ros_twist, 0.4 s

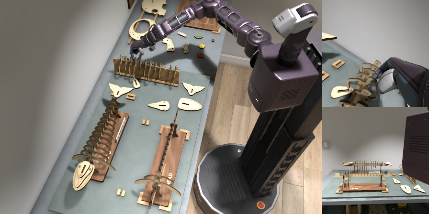R 526 -458 153, 16 11 -98, 87 -49 9, 4, tips 13 27 105, 13 51 105, 5 36 62, -9 34 55, -18 33 50. Base. Camera 637 659 1289, -12 -57 -81, -98 21 0

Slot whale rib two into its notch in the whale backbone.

twist: {linear: {x: 0.003, y: 0.001, z: 0.001}, angular: {x: 0.00, y: 0.00, z: 0.00}}
gripper: {position: 0.004}
thumb: {thumb_x: 0.000, thumb_y: 0.000, thumb_z: 0.000}
index: {index_x: 0.000, index_y: 0.000, index_z: 0.000}
middle: {middle_x: 0.000, middle_y: 0.000, middle_z: 0.000}
ring: {ring_x: 0.000, ring_y: 0.000, ring_z: 0.000}
little: {little_x: 0.000, little_y: 0.000, little_z: 0.000}
cmd_vel: {linear: {x: 0.000, y: 0.000}, angular: {z: 0.000}}
